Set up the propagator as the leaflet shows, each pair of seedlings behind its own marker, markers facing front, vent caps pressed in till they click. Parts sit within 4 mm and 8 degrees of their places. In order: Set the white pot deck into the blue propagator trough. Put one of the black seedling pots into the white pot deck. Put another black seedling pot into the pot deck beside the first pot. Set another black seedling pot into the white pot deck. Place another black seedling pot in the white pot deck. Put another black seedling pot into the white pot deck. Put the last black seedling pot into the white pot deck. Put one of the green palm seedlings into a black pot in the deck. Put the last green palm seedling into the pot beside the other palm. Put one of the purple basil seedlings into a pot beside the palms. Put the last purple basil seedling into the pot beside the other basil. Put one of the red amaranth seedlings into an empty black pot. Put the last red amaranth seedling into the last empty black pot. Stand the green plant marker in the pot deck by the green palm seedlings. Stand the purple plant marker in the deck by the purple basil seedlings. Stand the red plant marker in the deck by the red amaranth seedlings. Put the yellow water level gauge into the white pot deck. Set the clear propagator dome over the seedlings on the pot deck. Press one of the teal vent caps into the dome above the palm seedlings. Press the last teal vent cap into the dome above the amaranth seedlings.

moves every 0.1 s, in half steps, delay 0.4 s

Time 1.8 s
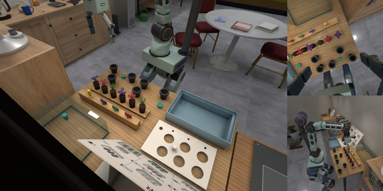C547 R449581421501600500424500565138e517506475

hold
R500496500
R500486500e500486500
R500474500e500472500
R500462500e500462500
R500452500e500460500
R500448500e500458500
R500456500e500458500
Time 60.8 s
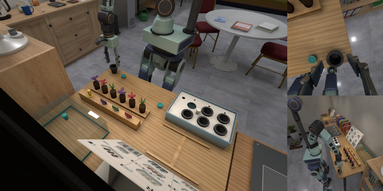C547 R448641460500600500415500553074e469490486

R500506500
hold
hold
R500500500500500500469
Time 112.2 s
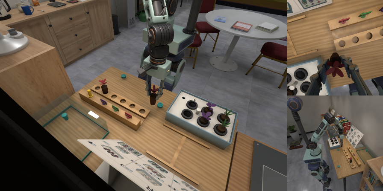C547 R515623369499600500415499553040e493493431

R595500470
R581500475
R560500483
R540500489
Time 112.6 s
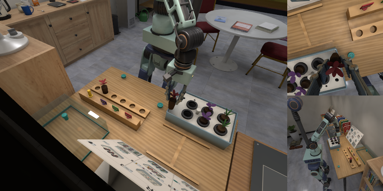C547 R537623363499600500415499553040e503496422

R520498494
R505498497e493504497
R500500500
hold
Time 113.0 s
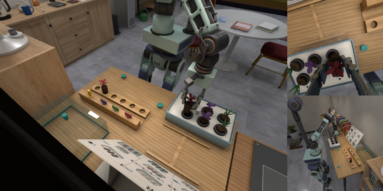C547 R553624358499600500415499553040e513500415

hold
hold
R500518500
R500540500
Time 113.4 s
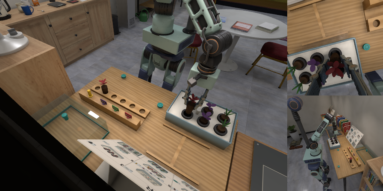C547 R554623357500600500415500553040e513500414

R500556500
R500558500
R500546500
R500532500
R500518500
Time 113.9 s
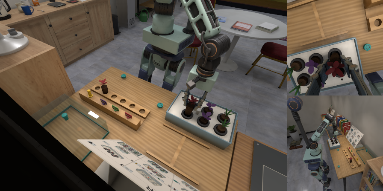C547 R554628358500600500415499553040e514503413

R500508500500500500514
R500502500
hold
hold
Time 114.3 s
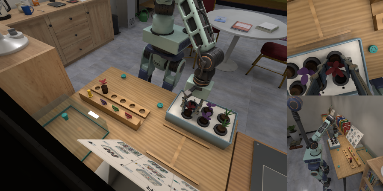C547 R554638357500600500415500553040e515508408

hold
hold
R500472500
R498444501
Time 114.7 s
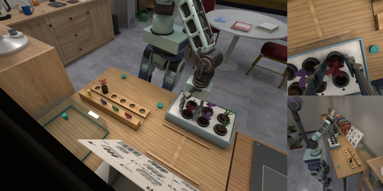C547 R554639357500600500415500553056e515509408

R489422505
R478416509500500500503e471454544
R447438522e459460547
R418470535
R404490540
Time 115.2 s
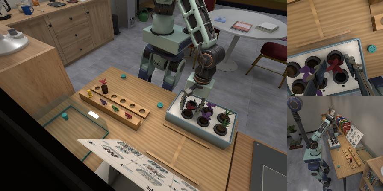C547 R554633358500600500415500553056e515505411

R398498541
R399502543
R396502545
R399500543e452486547
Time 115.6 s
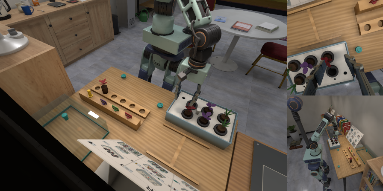C547 R543620362500600499415500553059e507495421

R399500543
R396500542
R396500542
R399500543
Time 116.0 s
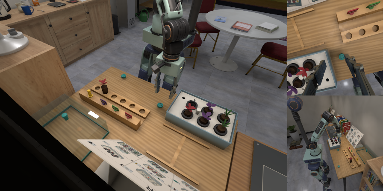C547 R521620371500600499415500553059e497490432

R399500543
R399500543e460504545
R398502544
R398502541
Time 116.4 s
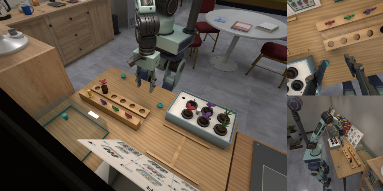C547 R499620381500600500415500553059e488488443

R396500542
R398500544
R399502543
R409512539
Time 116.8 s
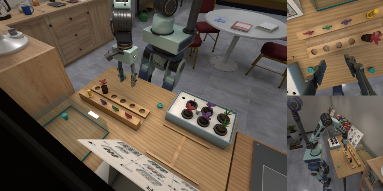C547 R477620390501600500415501553059e479488453

R423522532e462526522
R452530521
R479532508
R496520500
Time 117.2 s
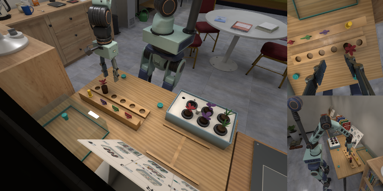C547 R454620399501600500415501553059e472490461

hold
hold
hold
R502520499
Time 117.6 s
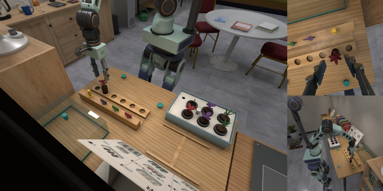C547 R443626404501600500415501553059e465496464

R500542500
R500558500
R500560500
R501550502
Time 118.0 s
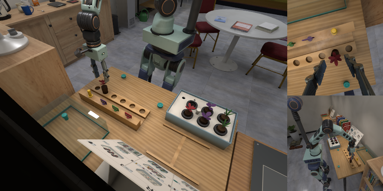C547 R443627404500600500415500553059e465496464

R500536500
R500518500
R500508500
R500502500
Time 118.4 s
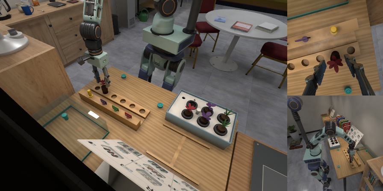C547 R443638404501600500415500553059e461502459

hold
hold
R500500500500500500468
hold
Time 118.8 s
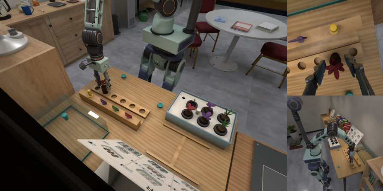C547 R443643404500600500415500553059e460504457

hold
hold
hold
hold
hold
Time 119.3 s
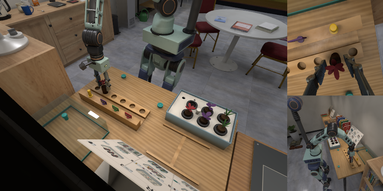C547 R443643404500600500415500553051e460504457

hold
R500472500
R502442499
R511420498e528458532
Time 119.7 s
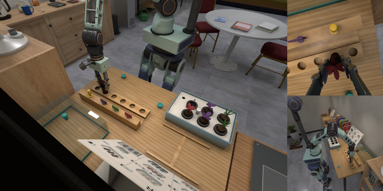C547 R443643404500600500415500553037e460505457

R525416494e535454530
R555440486e540458508
R588470477e541468486
R605490471
